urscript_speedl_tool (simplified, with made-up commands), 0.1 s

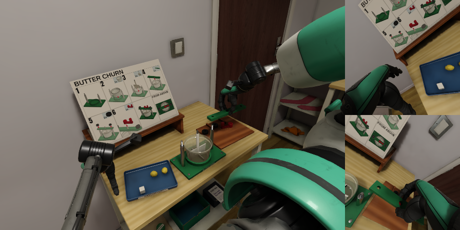R 207 439 727, -1 100 0, -49 0 87, 25, tips 15 26 124, 24 67 125, 6 66 126, -10 40 59, -21 40 53. L -240 476 412, 0 100 0, 60 0 -80, 96, tips 15 12 123, 21 -106 124, 4 -106 125, -13 -107 122, -28 -104 102. Base. Camera 601, -4 52 85, 100 8 0

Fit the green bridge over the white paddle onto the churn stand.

right: speedl(in_tool([0.174, -0.030, -0.137, 0.00, -0.01, -0.11]), a=5)
right: rq_move(228)
right: set_thumb([0.000, 0.000, 0.000])
right: set_index([0.000, 0.000, 0.000])
right: set_middle([0.000, 0.000, 0.000])
right: set_ring([0.000, 0.000, 0.000])
right: set_little([0.000, 0.000, 0.000])
left: speedl(in_tool([0.000, 0.000, 0.000, 0.00, 0.00, 0.00]), a=5)
left: rq_move(0)
left: set_thumb([0.000, 0.000, 0.000])
left: set_index([0.000, 0.000, 0.000])
left: set_middle([0.000, 0.000, 0.000])
left: set_ring([0.000, 0.000, 0.000])
left: set_little([0.000, 0.000, 0.000])
set_base([0.000, 0.000, 0.00])
